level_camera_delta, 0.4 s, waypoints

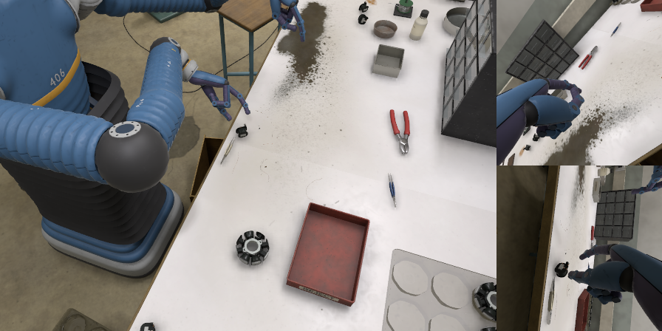R -82 790 735, 26 74 -62, 94 -5 33, 0, tips 26 63 140, 24 121 139, 6 31 67, -9 29 62. L 88 667 983, 0 100 0, -94 0 33, 0, tips 35 -90 107, 30 -118 142, 5 -31 68, -8 -28 61. Camera 858, -1 81 58, 100 1 0

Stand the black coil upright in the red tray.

R500507505500498500500t501500500i500500500m500499501r500500500 L500500499500500500500t500500500i500500500m500500500r500500500
